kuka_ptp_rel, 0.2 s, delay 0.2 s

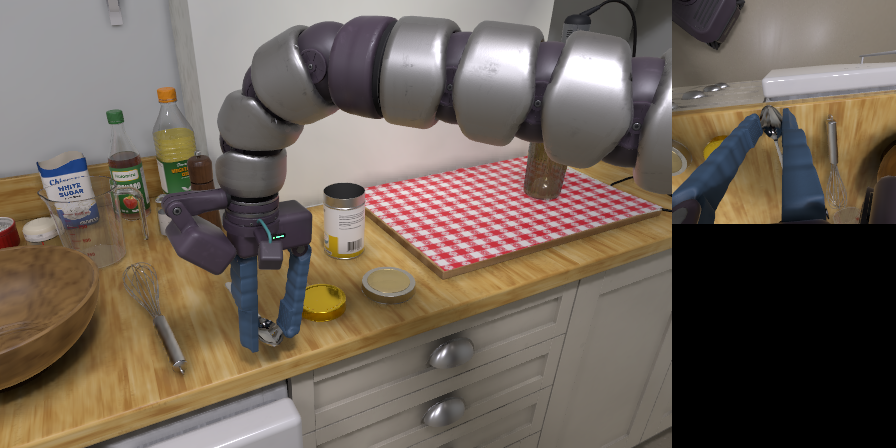R joints 3 26 2 3 3 30 34, 755 -51 50, 5 5 -100, 64 76 7, 38. Torso joints 237. Camera 467 406 493, 31 -83 -46, -94 -34 -1

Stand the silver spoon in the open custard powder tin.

PTP_REL {A1 0.75, A2 -1.18, A3 -0.04, A4 1.93, A5 -0.31, A6 -1.54, A7 -2.31}
GRIP(28.6)
